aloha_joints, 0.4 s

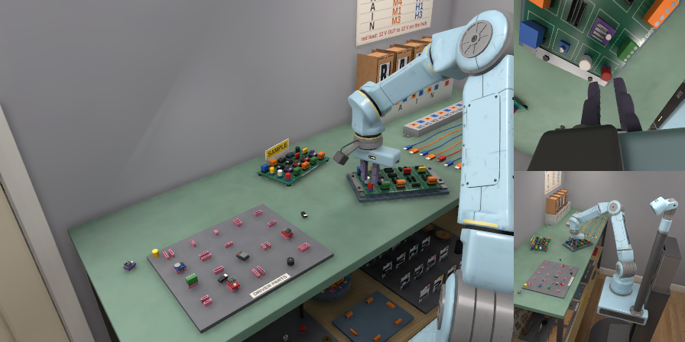R joints 59 34 43 104 -46 63 58, 491 -238 62, 0 -1 -100, -98 -21 0, 18. Torso joints 436. Base. Camera -110 469 577, 75 -47 -47, -57 -82 -8
[1.028, 0.594, 0.752, 1.809, -0.805, 1.093, 1.013, 0.24, 0.436, 0.000, 0.000, 0.000]

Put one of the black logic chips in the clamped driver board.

[0.850, 0.526, 0.753, 1.822, -0.756, 1.130, 1.403, 0.37, 0.436, 0.000, 0.000, 0.000]
